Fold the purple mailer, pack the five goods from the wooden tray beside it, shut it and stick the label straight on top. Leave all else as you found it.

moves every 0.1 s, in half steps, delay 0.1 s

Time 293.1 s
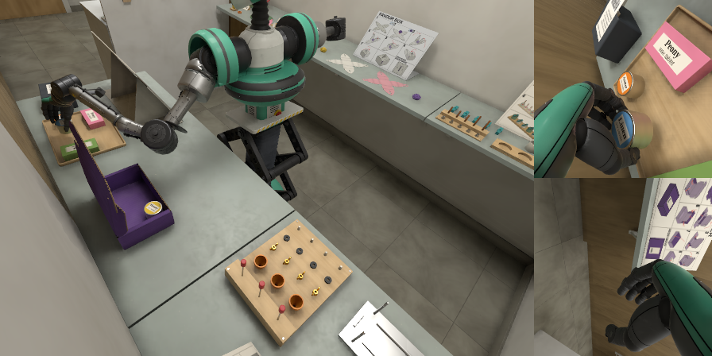C547 R475667614438560551446515417044t515517624i521576625m504576626r487577621l472579609e596608601 L333666456474594477567500425045t514483624i522421625m503424626r487430621l473428609e433643419

L602454433
L607474425
L608488423
L608496423
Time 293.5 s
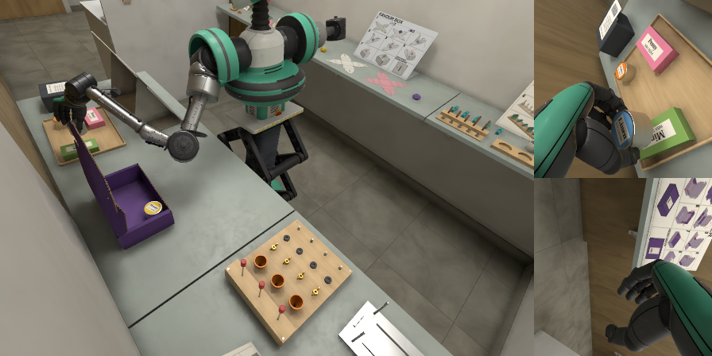C547 R475667613438560551446515417044t515517624i521576625m504576626r487577621l472579609e596608601 L354658442474594478567501425045t514483624i522421625m503424626r487430621l473428609e451648415

L608498423
L608498420
L607500418
L603500414
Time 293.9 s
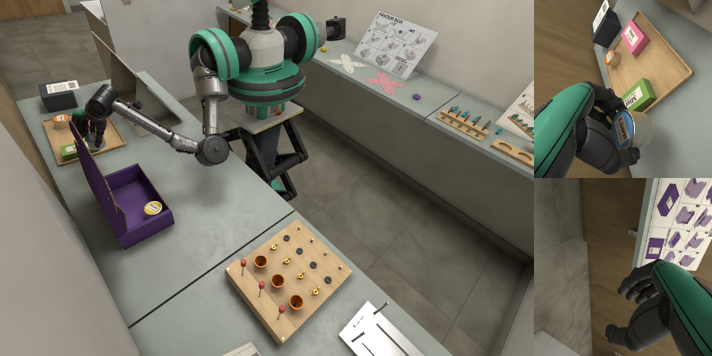C547 R475667613438559551446515417044t515517624i521576625m504576626r487577621l472579609e596608601 L376657426473594477567501425045t514483624i522421625m503424626r487430621l473428609e473652418

L597500408
L588500402
L584502397
L582502394
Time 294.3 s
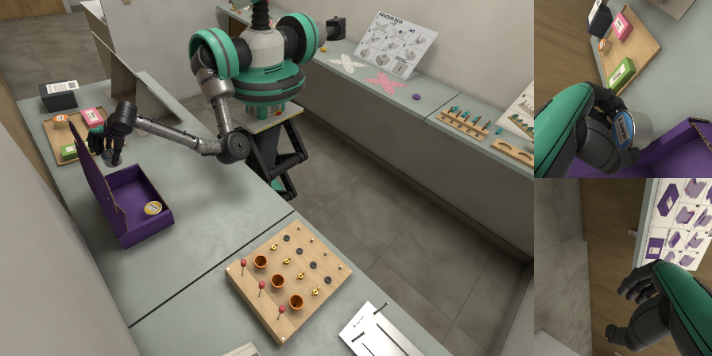C547 R475667613438559551446515417044t515517624i521576625m504576626r487577621l472579609e596608601 L396657406474594477567501425045t514483624i522421625m503424626r487430621l473428609e489652422

L583502393
L580500392
L574502394499502498500
L555512400
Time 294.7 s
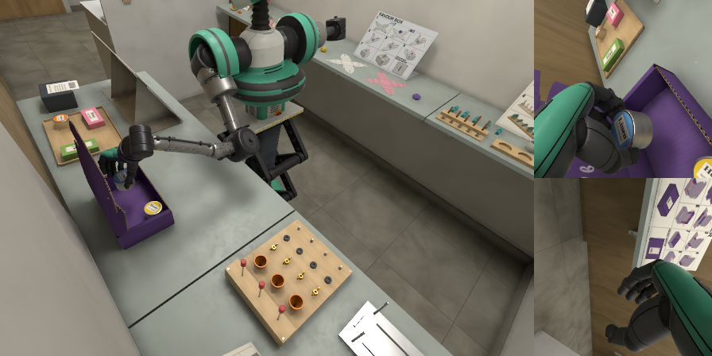C547 R475667613438559551446515417044t515517624i521576625m504576626r487577621l472579609e596608601 L413658384474594477566501425045t514483624i522421625m503424626r487430621l473428609e496648423

L534520412
L515516447
hold
hold
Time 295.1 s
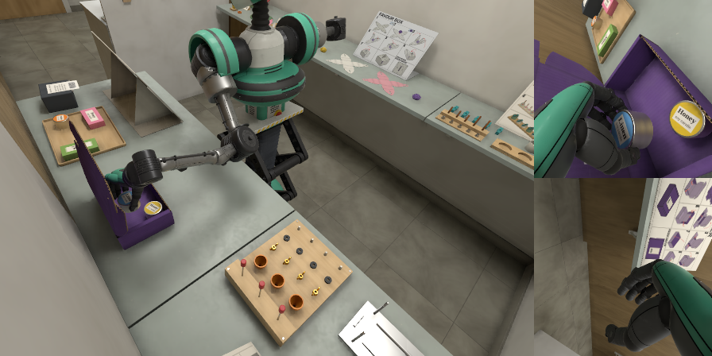C547 R475667613438559551446515417044t515517624i521576625m504576626r487577621l472579609e596608601 L419661369474594478566500425045t514483624i522421625m503424626r487430621l473428609e495643419

hold
L500528493
L499558487500504500500
L498572489
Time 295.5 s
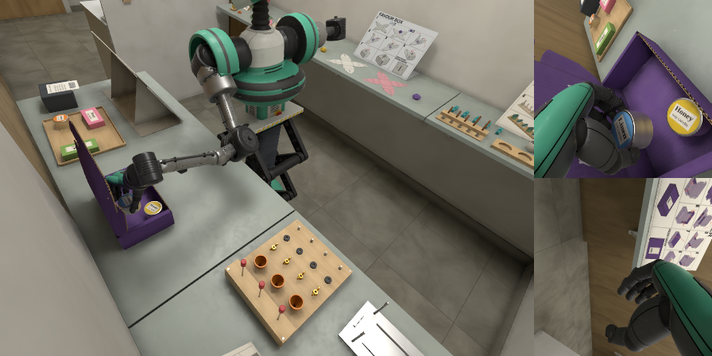C547 R475667614438559551446515417044t515517624i521576625m504576626r487577621l472579609e596608601 L419665369474594477566500425045t514483624i522421625m503424626r487430621l473428609e495643419

L496564493
L499546498
L500526500
L501518502
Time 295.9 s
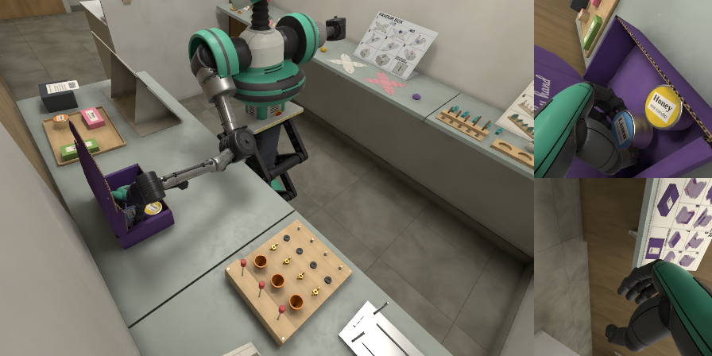C547 R475667613438559551446515417044t515517624i521576625m504576626r487577621l472579609e596608601 L419677367474594478564500424045t514483624i522421625m503424626r487430621l473428609e494647421

L500516500
L500512500t505463488i498524495m502513496
L500504500
hold
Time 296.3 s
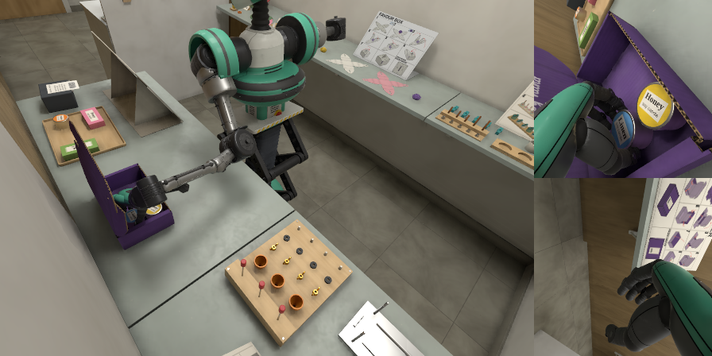C547 R475667613438559551446515417044t515517624i521576625m504576626r487577621l472579609e596608601 L419680367474594478565500424046t515483624i521421625m504424626r487430621l473428609e493648422

hold
L498498501500502500500t501481496i499513498m500507498
L497498502t499500500i500501500m500501500
L498498504t499501500i500499500m500499500r500499500l500499500
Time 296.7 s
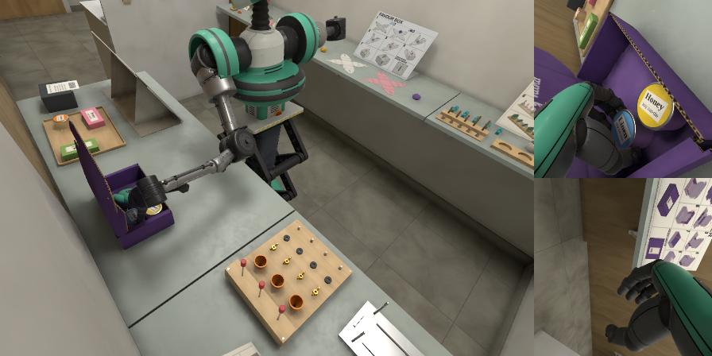C547 R475667613438559551446515417044t515517624i521576625m504576626r487577621l472579609e596608601 L419680367474594478564500423046t517483624i521420625m504424626r487430621l473428609e493648422

L496494505t500501500i500498500m500498500r500498500l500498500
L496476509t500501500i500498500m500498500r500497500l500497500
L496454514t500501500i500498500m500497500r500496500l500496500
L501434534t499508500i500492500m500492500r500487500l500487500
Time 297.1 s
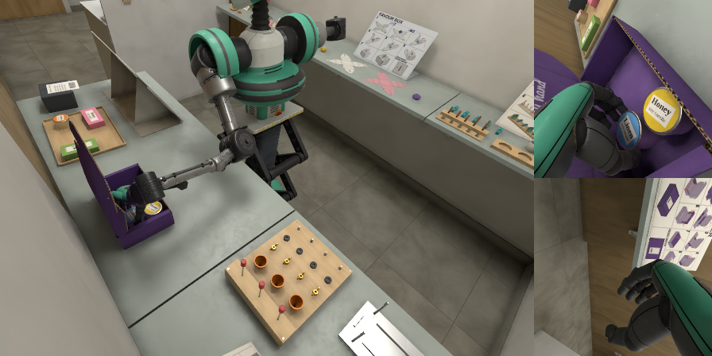C547 R475667613438559551446515417044t515517624i521576625m504576626r487577621l472579609e596608601 L418676369474594478564500423051t516486624i521418626m504422626r487428621l473426609e493648421

L498424557502498499500t499512500i500487500m500488500r500482500l500483499
L473442583504498495500t499513500i500486500m500487500r500483501l500484497
L443466601506498494500i500493500r500489500
L428482610506498494500i500499500l500496499
